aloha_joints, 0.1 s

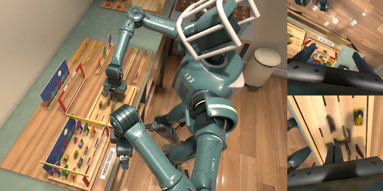R joints 97 23 -113 100 -86 69 0, 433 -67 68, 0 0 -100, 97 -25 0, 2. L joints 123 71 -92 114 -67 112 -133, 350 327 328, 0 0 -100, 0 100 0, 110. Torso joints 375. Base. Camera 314 617 1046, -2 -58 -81, -100 -1 4
[2.151, 1.242, -1.602, 1.988, -1.168, 1.959, -2.316, 1.00, 1.702, 0.405, -1.968, 1.750, -1.509, 1.210, -0.005, 0.02, 0.375, 0.000, 0.000, 0.000]

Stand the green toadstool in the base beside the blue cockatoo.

[2.151, 1.242, -1.602, 1.989, -1.168, 1.959, -2.316, 1.00, 1.702, 0.405, -1.968, 1.750, -1.509, 1.210, -0.005, 0.17, 0.375, 0.000, 0.000, 0.000]
